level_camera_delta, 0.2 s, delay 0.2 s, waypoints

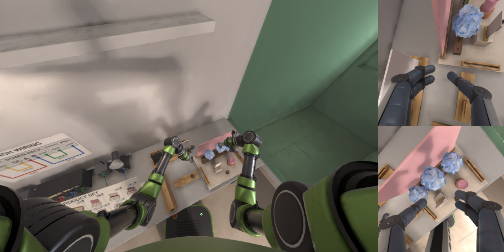R 254 776 392, -1 98 20, 98 5 -20, 54, tips 0 -36 145, 12 35 146, -12 35 147. L 9 864 380, 33 88 33, 48 14 -86, 23, tips 0 21 146, 12 -19 146, -12 -19 146. Base. Camera 1830, 0 80 60, 100 0 0

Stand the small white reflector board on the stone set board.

R501499498500500500501t500501500i500500500m500500500 L501499498500500500500t500500500i500500500m500500500 B525523500
